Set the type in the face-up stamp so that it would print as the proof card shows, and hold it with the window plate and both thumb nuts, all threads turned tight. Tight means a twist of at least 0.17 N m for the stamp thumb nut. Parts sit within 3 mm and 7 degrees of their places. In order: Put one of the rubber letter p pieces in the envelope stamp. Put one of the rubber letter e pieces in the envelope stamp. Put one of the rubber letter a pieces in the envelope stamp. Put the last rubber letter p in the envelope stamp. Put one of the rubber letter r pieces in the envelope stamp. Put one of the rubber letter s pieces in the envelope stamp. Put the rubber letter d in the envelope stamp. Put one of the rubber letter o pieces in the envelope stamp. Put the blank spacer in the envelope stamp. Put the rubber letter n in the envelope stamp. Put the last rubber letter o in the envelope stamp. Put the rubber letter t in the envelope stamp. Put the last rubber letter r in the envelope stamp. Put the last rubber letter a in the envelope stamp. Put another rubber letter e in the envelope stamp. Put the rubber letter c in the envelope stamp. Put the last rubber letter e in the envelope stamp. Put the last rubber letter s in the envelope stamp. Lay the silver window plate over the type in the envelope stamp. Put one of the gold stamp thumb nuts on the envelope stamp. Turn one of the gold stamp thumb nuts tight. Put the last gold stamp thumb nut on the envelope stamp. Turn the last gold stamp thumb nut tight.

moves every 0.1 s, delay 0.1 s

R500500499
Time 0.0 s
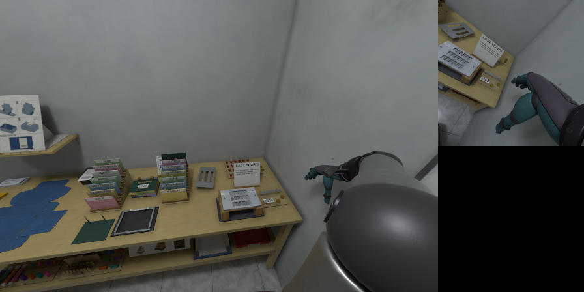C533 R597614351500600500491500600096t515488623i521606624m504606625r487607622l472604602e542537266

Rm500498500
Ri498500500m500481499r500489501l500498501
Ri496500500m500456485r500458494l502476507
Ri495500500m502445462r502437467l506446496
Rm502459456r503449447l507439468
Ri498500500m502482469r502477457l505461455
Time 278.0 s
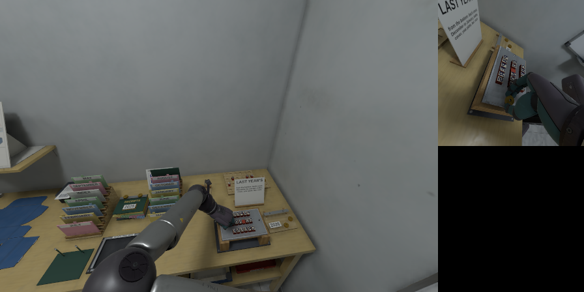C533 R506671346497600503597504475016t513532624i523561625m506566625r490543556l478541551e464581272

R499500498498550502500t504509497
R499500498498549502500
R499500498498548502500
R499501498498548502500t504510497i499495498m499490496
R499501498498548502500t504512497m498488496
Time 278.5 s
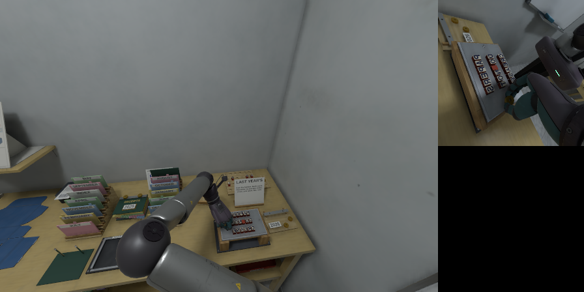C533 R506671346498600502561503421017t514532623i524561625m507566626r490543556l478541551e465586288

R500500499499549502500t505513496i498492497
R499500499499549502500t505515495i498491497m499489495e513504530
R498500499499549503500i498493498
R498500498499544502500t502509498i499496499m500493498
R499499499499533502500t500501500i499499500m500499501
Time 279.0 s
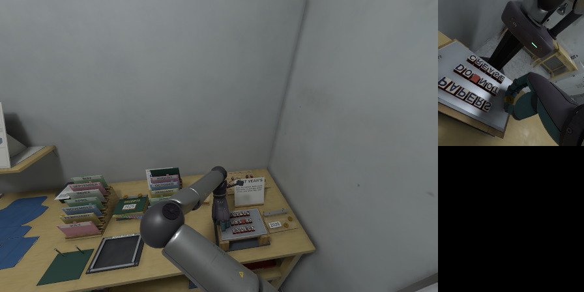C533 R506671346498600502502502400016t516532624i524562625m506564625r490543556l478541551e470587299

R499500499500520502500t500499500i500501500m500503501
Rt501497500i500503500m500505500
Rt501493500i500506500m500508500r500499501l500499501
Rt501491500i499508500m500506500r500499502l500499504
R501500499500501500500t500494500i499508500m500503500r500498506l500499503
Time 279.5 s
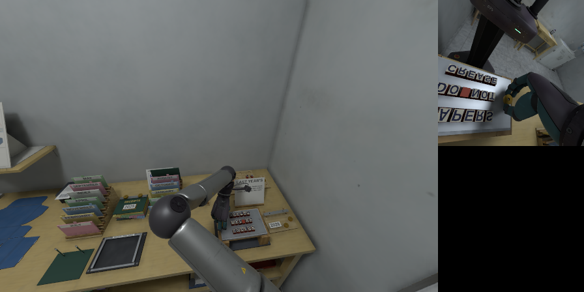C533 R505671346497600502479501402027t515526624i525566625m506571626r490542557l478541552e472586301

Ri499508500r500499504l501499506
Ri499506500r500497504l501499504
Rr500498503l501499504
R501499499501492500500i499503501r500499503l500500502
R501497499501475500500i500501501e492502489
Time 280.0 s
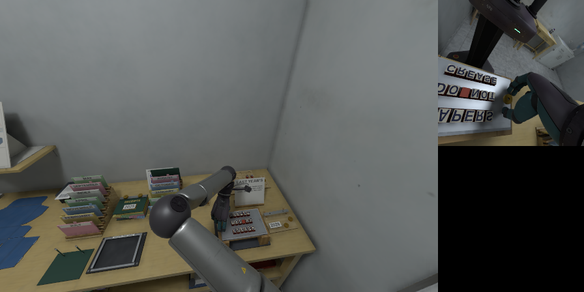C533 R506671346497600501478501402037t515522624i523574625m506572626r490539563l479539558e472586301

R501496499502456500500
R500495499502443499500i501499501r500501501
R500496499502437499500i501497500r500501501
R500500499502435498500r500501501e482496456
R500503499502435498500i500497499
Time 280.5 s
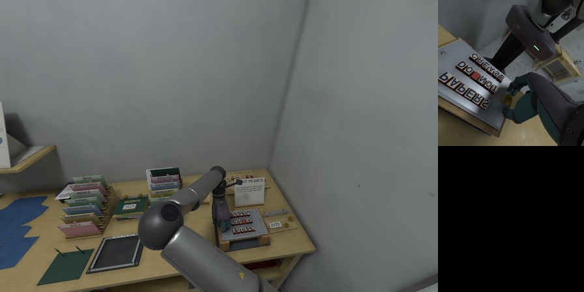C533 R506670346496600502537503407036t515522624i524574626m506572626r490540565l478539559e467585290

R500503499502434498500r500500501
R500502499502441498500
R500500499501459499500
hold
hold
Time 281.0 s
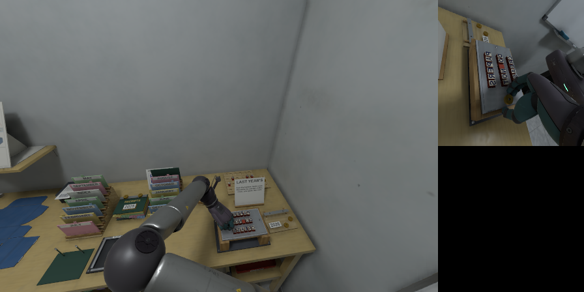C533 R505671346497600502591504458035t515522624i524572625m506572625r490540566l478539559e464581275

hold
hold
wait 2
R502499498
Rt500505500i500495500m500494500
Rt500502500i500499500m500499500
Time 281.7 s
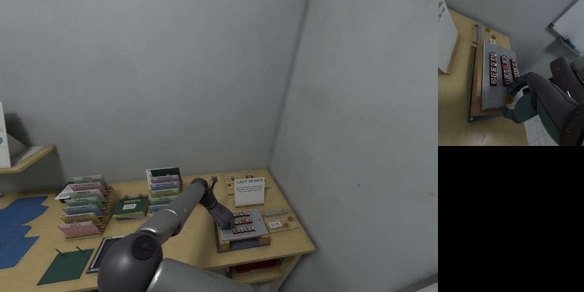C533 R506671345497600501592503462033t515523624i524571625m506571625r490540566l478539559e464581274

Rt501513498i499494499m500493498r500500498l501500499
Rt502526492i499488497m500488495r500500497l501500497
Rt500501501i500497501m500496501r500500501l500500501
Rt499497501i500502501m500501501r500500501
R502499499t501511497i499496499m500495498r500501500l500500501
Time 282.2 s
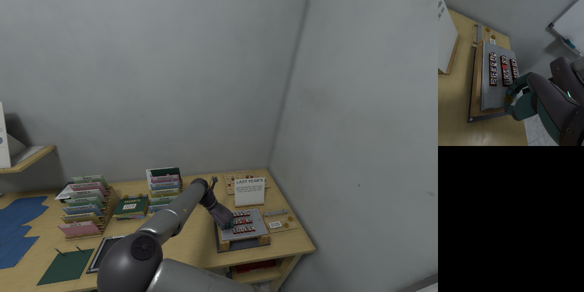C533 R506670345497600501592503461020t516530624i523566625m506565625r490540566l479539559e464581274

Rt502525490i499489496m499489495r500500497l501500497
R501499499500502500500t502518494i499492498m500492497l501500497
R502499499500512500500i499493498m500492497r500500497
R502499499500525501500t502519493i499491497m500491496r500500497l500500498
R502499500499535501500t502520492i499490497m499490496l500500498e500513529
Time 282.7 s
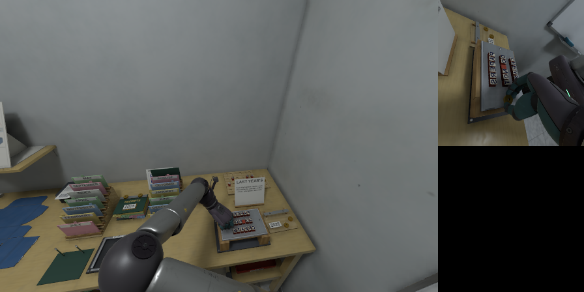C533 R506670345497600502588504453016t515533623i523564625m506564624r490540562l479539556e464581276

R502500500499540501500t503525490i498487496m499486495r500500497l500500498
R501500499498542501500t505528488i498486496m499484494l501501498
R501500499498543501500t507530487i498485495m500482493r500501497l501501498
R501500498498543501500t509531487m500482492l500501498
R501501499498543501500t511527488i497487495l500500498
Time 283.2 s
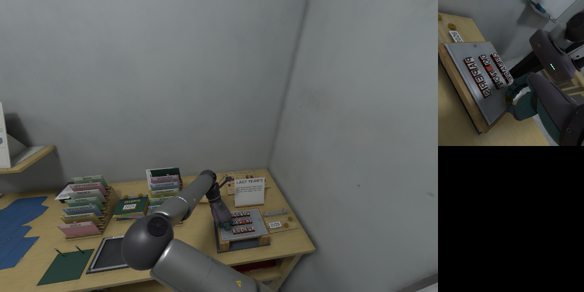C533 R506670346497600502551504414008t510539621i525560624m507564625r491541558l479541553e466585289

R500502499498543501500t507520491i497491496m498485493r499501499l500501498
R500502500499541501500t507516494i498495498m498489495r499501499l500501499
R500502500499530501500t507512496i498497500m498491497
R499502500500518501500t508509497i499499500m499493497r500501499e504504510
Rt508507498m500493498
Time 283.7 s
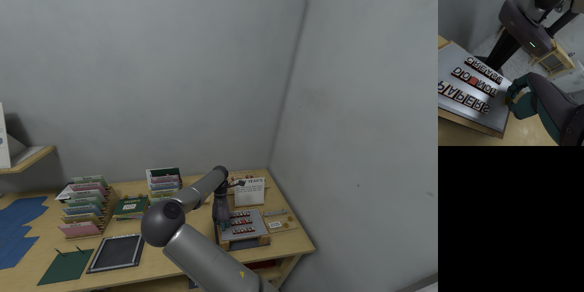C533 R506670345497600501507502400006t508539621i523558623m506562625r490542557l478542551e469586298

Rt508505499i499500500m500494498r500502499
Ri499500500m500495498
Rt508504499
hold
Rt506499500i500504501m500499499r500499502l500500501
Rt505489502i500510502m500506500r500499504l501497503
R500503500t505483503i501514502m500511501r500496507l501498505
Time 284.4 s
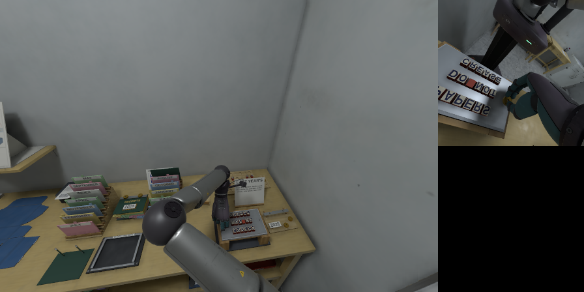C533 R506670345497600501504502400008t511538621i523560623m507563624r490543557l478541552e469587298

Rt504481503i500514502m500511501r500498507l500499504
Rt504478504i500507501m500506501r500499505l500500503
Rt504477503i500502500r500501503
Rt501492501r500500502l500500502
R501497499t499502500
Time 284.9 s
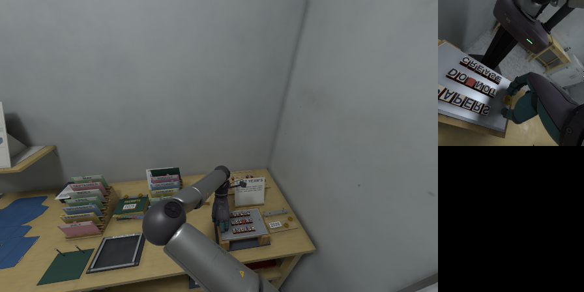C533 R506671345497600502504502400044t517515625i524574626m507574625r490541565l479539557e470587298

R501487499500499500500t499505500l500500502
R502474500500497500500t499504500
R508462508500489500500
R517457518500480500500
R529462533500473500500
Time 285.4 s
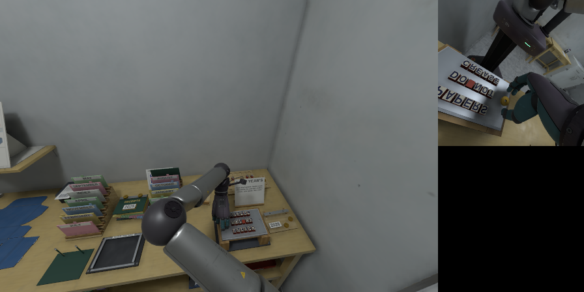C533 R507663347497600502510502401040t515519625i524574625m507574625r490540566l478539559e472582296

R538470544500469500500e516498523
R544478551501469499500
R547483554501469499500
R548485555501469499500
R548486556501469499500
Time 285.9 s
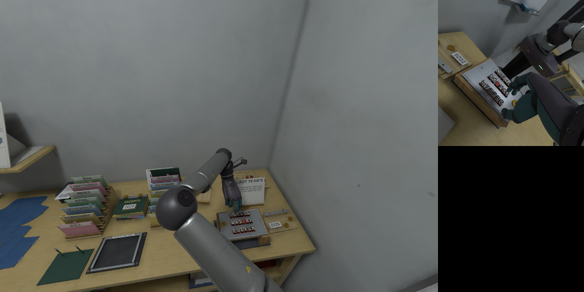C533 R521653364496600501547502412040t515519625i524574625m507574625r490540566l478539559e479582307

R549486556501469499500
R548486556501470499500
R548486556501470499500
R548486556501470499500
R549487556501469499500
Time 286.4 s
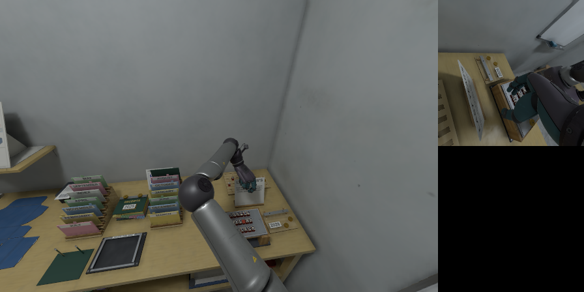C533 R539647386497600500578502438040t515519625i524574625m507574625r490540566l478539559e489584319

R549489557501469499500e533510529
R549494557501469500500
R549500557501469500500
R548507556501469500500
R548514555502468500500
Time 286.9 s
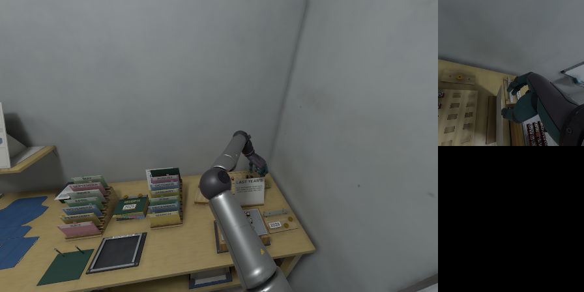C533 R556645408498600499597502474040t515519625i524574625m507574625r490540566l478539559e503588331

R547521554502468499500
R545527553502468499500
R542536549502468499500
R537544544502467500500
R529555534502466500500
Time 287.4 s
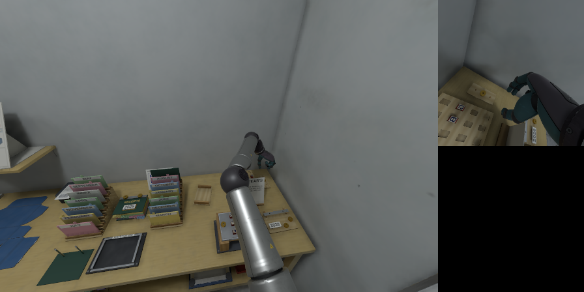C533 R573654429499600498599501516040t515519625i524574625m507574625r490540566l478539559e519596339

R520563524502466500500
R511568513501468500500
R505568505501471500500e504515504
R501558501501479500500
R500545499502487500500
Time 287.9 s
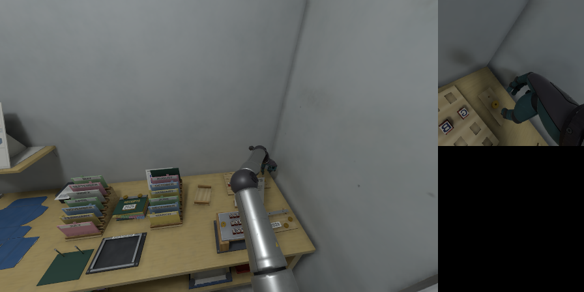C533 R580678437500600499583501556040t515519625i524574625m507574625r490540566l478539559e523602342

R500527499
R500514499501497500500
hold
hold
hold
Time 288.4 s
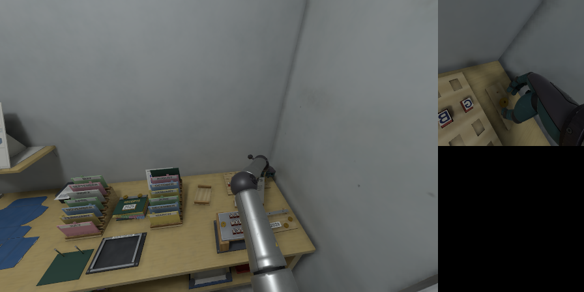C533 R579687438500600500578500563040t515519625i524574625m507574625r490540566l478539559e524604343

hold
hold
hold
hold
R499499498
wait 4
